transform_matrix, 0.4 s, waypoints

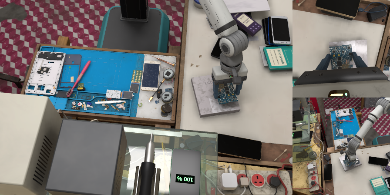R 700 480 70, 27 8 -96, 26 -97 -1, 71. Camera 1295 282 1115, -46 -8 -88, -11 99 -3
matrix: 0.928 0.261 0.266 0.700 0.249 -0.965 0.080 0.480 0.277 -0.008 -0.961 0.070; gripper: 0.071

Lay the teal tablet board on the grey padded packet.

matrix: 0.928 0.261 0.266 0.704 0.249 -0.965 0.080 0.480 0.277 -0.008 -0.961 0.050; gripper: 0.068
